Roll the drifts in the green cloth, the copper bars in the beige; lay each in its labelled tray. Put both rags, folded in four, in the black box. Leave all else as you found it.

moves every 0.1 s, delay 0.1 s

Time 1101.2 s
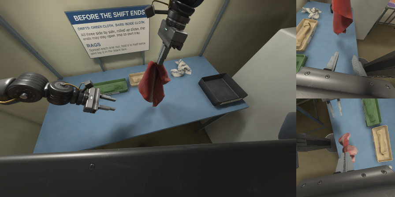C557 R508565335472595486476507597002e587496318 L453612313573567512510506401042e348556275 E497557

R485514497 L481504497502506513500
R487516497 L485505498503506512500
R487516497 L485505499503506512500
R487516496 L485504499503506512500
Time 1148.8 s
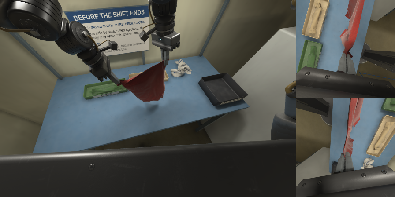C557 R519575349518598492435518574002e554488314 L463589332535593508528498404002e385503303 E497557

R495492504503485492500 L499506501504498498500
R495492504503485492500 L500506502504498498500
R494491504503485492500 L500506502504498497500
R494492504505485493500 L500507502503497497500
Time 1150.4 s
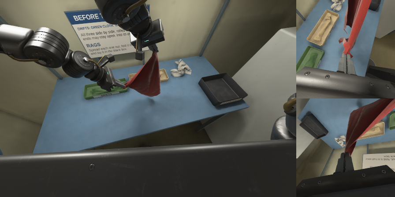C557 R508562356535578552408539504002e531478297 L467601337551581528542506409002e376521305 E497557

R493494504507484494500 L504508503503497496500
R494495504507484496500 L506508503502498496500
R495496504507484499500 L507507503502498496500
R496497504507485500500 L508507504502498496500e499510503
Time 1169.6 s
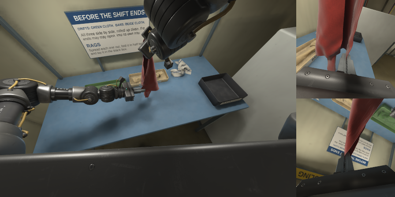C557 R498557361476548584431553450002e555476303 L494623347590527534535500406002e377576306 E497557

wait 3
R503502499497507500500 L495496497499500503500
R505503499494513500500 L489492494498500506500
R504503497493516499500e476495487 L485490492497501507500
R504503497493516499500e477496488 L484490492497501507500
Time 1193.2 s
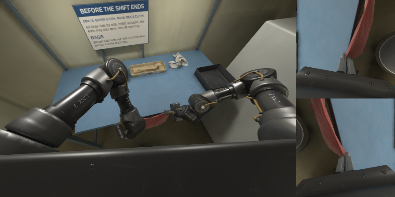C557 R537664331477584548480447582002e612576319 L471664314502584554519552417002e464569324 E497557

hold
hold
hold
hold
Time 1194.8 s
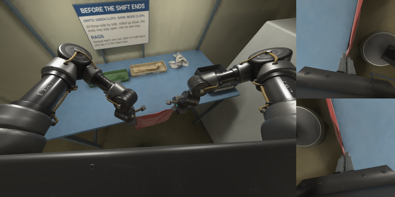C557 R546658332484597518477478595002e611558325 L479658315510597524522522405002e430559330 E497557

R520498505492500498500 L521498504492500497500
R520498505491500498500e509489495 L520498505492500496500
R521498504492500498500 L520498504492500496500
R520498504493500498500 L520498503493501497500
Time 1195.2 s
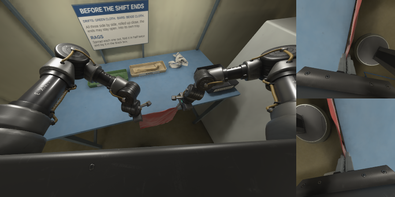C557 R555657334487599506476491597002e615554322 L488657317514598512523509403002e430559330 E497557

R514499502495500499500 L514499502496501498500
L505500501498500499500
hold
hold
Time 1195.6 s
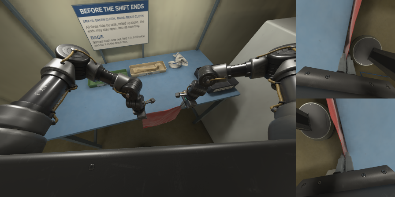C557 R559657334488599501476497597002e616553321 L493657318517598507522503403002e429559330 E497557

L499500499
hold
hold
hold
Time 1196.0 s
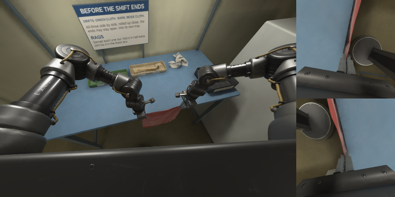C557 R559657335488599501476496597002e616553321 L493657318517598507522503403002e430559330 E497557

B504500494
B514500479
L501501501 B526499461
R503503503 B535498450
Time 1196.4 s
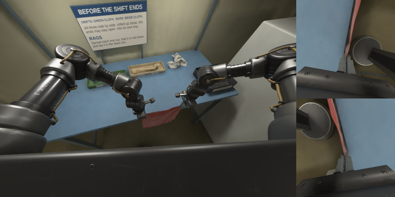C557 R560656335489599501476496597002e619553323 L493657318517598508522504403002e433559335 E497557

B536498449
B531499458
B519500473
hold
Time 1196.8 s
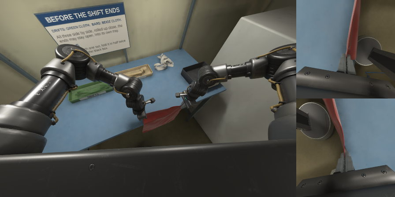C557 R559658333488599500476497597002e616553319 L492657317516598506522502403002e430559329 E497557

R496497495501500499500
hold
hold
L500502503
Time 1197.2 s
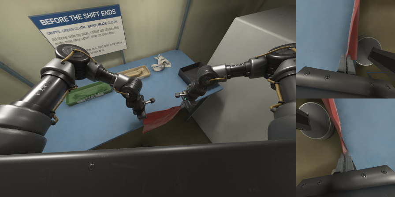C557 R559657335489599501476496597002e616553323 L493657318517598507522503403002e431559331 E497557

hold
hold
hold
hold
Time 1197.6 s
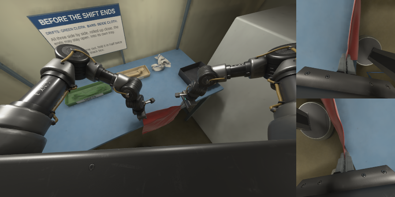C557 R559657334489599501476497597002e616553321 L493657318517598507522503403002e430559330 E497557

hold
hold
hold
hold
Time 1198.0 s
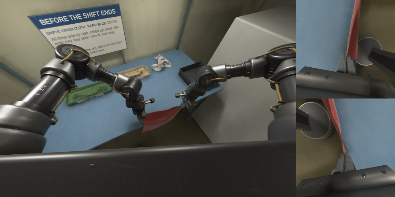C557 R559657334489599501476497597002e616553321 L493657317517598507522503403002e430559330 E497557

hold
R498501507 L499501506
R497502516500499500500 L498502514500499500500
R496502520 L497502518
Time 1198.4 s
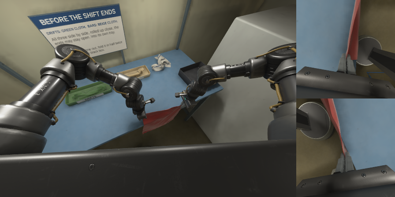C557 R559657337489599501476496597002e614553323 L492657320517598507522503403002e429559330 E497557

R496502520500499500500 L496502518
R494502523501500500500 L495502522501499500500
R493501526502500501500 L494502526502500500500
R492501529503500501500 L493501529503500501500
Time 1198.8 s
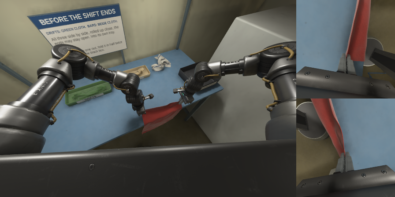C557 R557658346488599501475496597002e610554325 L491658328516598508524504403002e426559330 E497557

R492502530503500501500 L492501530503500501500e497496500
R492502530503500500500 L492502530503500501500e496496500
R492501529503500500500 L492502530503500500500e497497500
R492501529503500501500 L493502530503500500500e497498500
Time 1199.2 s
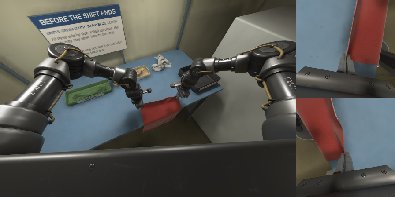C557 R553659358488599505475492596002e604555328 L487659341515598512523508403002e424558330 E497557

R492501529503500501500 L493501529503500501500e499499500
R493501529504500501500 L493501529503500501500e500499500
R492502529504500501500 L493502529504500501500e501500500
R493502526503500501500 L494503526504500501500e502500500
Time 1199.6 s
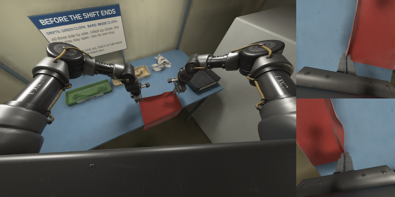C557 R550659371486599509475487596002e597556331 L484659354514598516524512404002e425558330 E497557

R494502525503500501500 L494504524504500501500e503502500
R494503523504500500500 L494503522503500500500e504502501
R494504522504500500500 L494503522503500500500
R494504522504500501500 L495503523504500501500
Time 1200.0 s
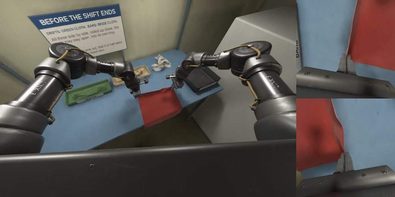C557 R547660381485598514475483595002e591558333 L482660364514597520523517404002e426558330 E497557

R494503523504500501500 L494504522504500501500
R494503522504500501500 L495504522504500501500
R494504521504500501500 L495503522504500501500
R496505516 L496504517503500501500
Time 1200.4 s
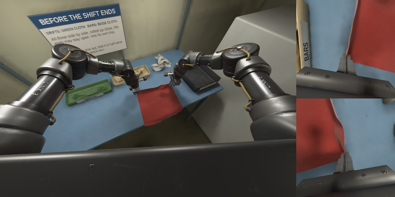C557 R545661391484597519475477594002e585561334 L480662373512596526523522405002e428560330 E497557

R497505512502501500500 L497505511502500500500
R498504510502501501500 L498505509502500500500
R497504509502500501500 L498505509502500500500
R497505508502500500500 L498505509502500501500
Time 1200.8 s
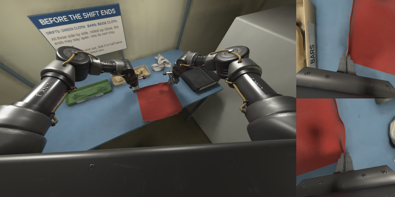C557 R544663396483596522476474594002e581564334 L478663379512595528523525406002e429562329 E497557

R498505508502500500500 L498504508
R499503505 L498503505
L499501501501500500500
L500501500
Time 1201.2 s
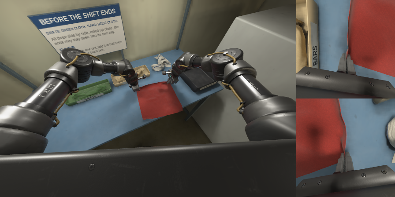C557 R543665399483596524476473593002e579566334 L478665381511595530523527406002e430563329 E497557

R500500500
hold
hold
hold
hold
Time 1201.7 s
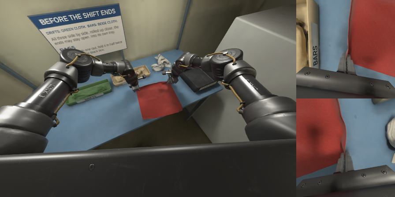C557 R543665399483596524476472593002e579566334 L478665382511595530523527407002e430563329 E497557

hold
R501491496e507489501 L501492495
R502482492e515480500 L502482491
R503477490 L502477490
R504478488 L502478489
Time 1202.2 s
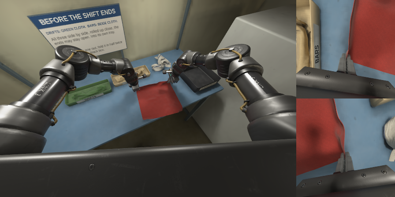C557 R543659396483596524476472593002e584560334 L478659379511595530523527407002e427559330 E497557

R504478485 L503477486e493478501
R505478482 L505478482
R505478480 L505478480
R506478479 L505478479
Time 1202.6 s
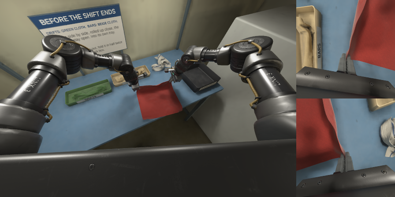C557 R545649389483596524476472593002e593552332 L480649372511595531523528407002e425550330 E497557

R505478479 L504478479
R505479480 L504479480
R505479480 L505479480
R505480479e516481492 L505480479
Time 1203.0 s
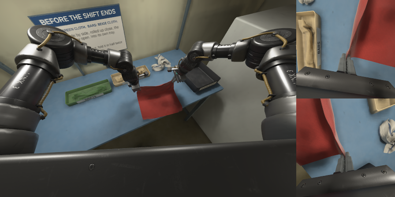C557 R548640381483595524476472593002e602545329 L482640363511595531523528407002e423544330 E497557

R507488476501500500500 L506487476501500501500e505488500
R508496473503500501500 L507495473503500501500e508491500
R507500472504500502500 L507500472504500501500
R507502473504500501500 L507502473504500501500
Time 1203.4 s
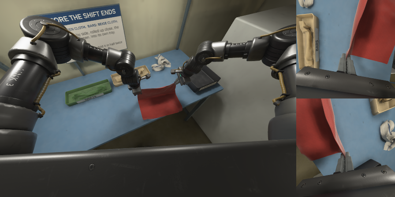C557 R551636370482594528476468592002e611542325 L485636352510593534523531408002e425539330 E497557

R506507477504500501500 L506507476504500501500
R505514480504500501500 L505514480504500501500
R504517483504500501500 L504518483504500501500
R504518483504500501500 L504518483504500501500
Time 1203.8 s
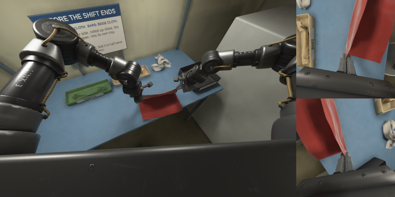C557 R553641361480592534477462590002e618546320 L487641343509591540523537410002e432543330 E497557

R504518483503500501500 L504517483504500501500
R505517483503500501500 L504517483504500502500
R505517483504500501500 L505517482504500501500
R505519482504500501500 L504518482503500501500e524515498
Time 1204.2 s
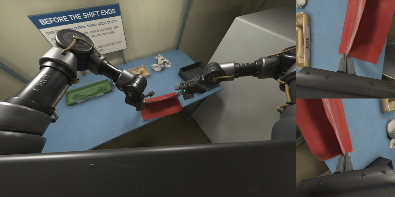C557 R555648354479590539478457588002e623553317 L489648336507589545522542412002e441550330 E497557

R504520481503500501500 L504519482503500501500e526516496
R504518483503500501500 L504518483503500501500
R503511489 L503512489
L501504496501500500500
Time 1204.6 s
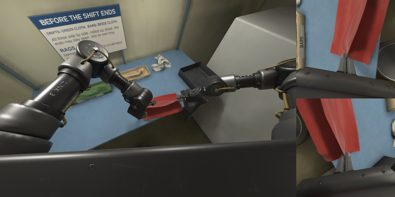C557 R556655347478588542478453586002e626560313 L490655329507587548521546414002e449557329 E497557

R499500500
hold
hold
hold
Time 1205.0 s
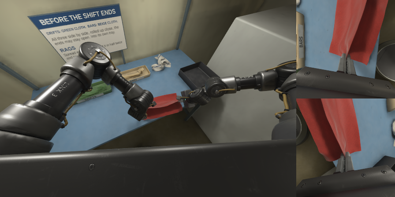C557 R557655347478588542478453586002e627560312 L491655329507587548521546414002e450557329 E497557

hold
hold
hold
R501504495501500500500 L500505495501500500500
R502508491 L502508491
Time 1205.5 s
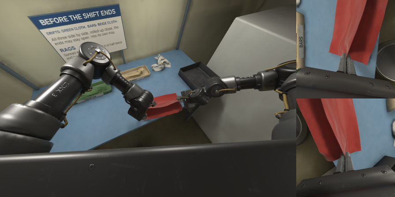C557 R557655347478588542478453586002e627561312 L490655329507587549521546414002e451558329 E497557

R503510489502500501500 L503509489502500501500
R503509489e506509492 L503509489502500501500
R503510489502499501500e506508492 L503510489502500501500
R502509489e506509491 L502509489
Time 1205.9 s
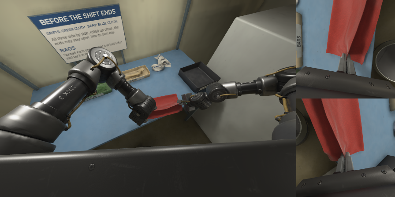C557 R557659342477587544478451585002e629565309 L491659325506586551521548415002e457563327 E497557

R502508490501500500500e506509492 L502508491502500500500
R502506493502501500500e505508493 L502506492
R502506493 L502506492502500501500
R502505493502500500500 L502505493
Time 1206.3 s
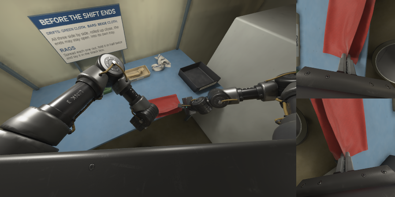C557 R559662339477586546479449583002e632568306 L493662321506585553521550416002e463567324 E497557

R502506492 L502506493502500500500
R502505493502500501508 L502505493502500500510
R500503495 L501504495501500500508
R500501498
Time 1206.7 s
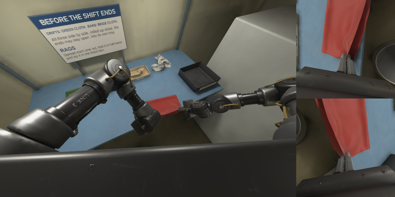C557 R560665336477584548479447582002e634571302 L493664318505584555520553417002e467570322 E497557

hold
R499501501500500500510 L499501500500500500510
hold
hold
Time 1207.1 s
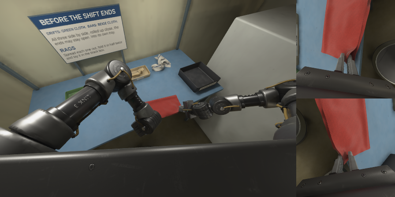C557 R559665335476584548479447582020e634572302 L493664318505583555520553418010e467570322 E497557

hold
R500500500500500500510 L500503499499500500511
hold
hold
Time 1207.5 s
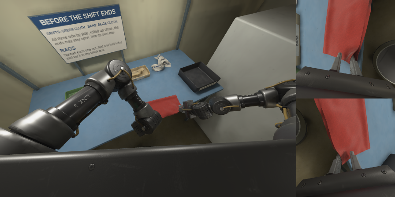C557 R559665336476584548479447582030e634572303 L493663318505583555520553418029e467569322 E497557

hold
R500500500 L500504499
R501496498499500500500 L500500497
R502491496 L500495495499500500500
R502488494499500499500 L500491494499500500500e508489500
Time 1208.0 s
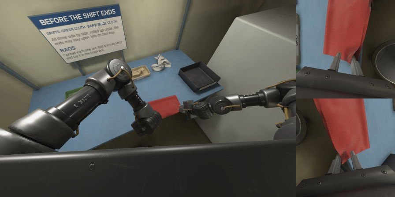C557 R560663334476585548479448583030e635570302 L493662316505584554520552417030e468568322 E497557

R502487493 L501488494499500500500e511484499
R502487494499500500500 L501488494499500500500e511483499
R502488494498500500500 L501488494498500499500e508483498
R501489494 L500488494e505486500
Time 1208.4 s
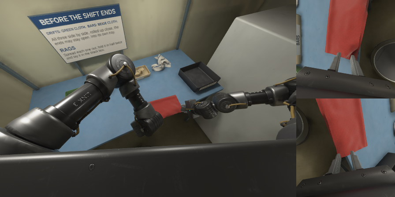C557 R561657332477586546479449583030e636566302 L494657314506585552521550416030e472561322 E497557

R501490495499500499500 L500489496498500500500e502488500
R501494497e502497499 L500494498499500500500
hold
hold
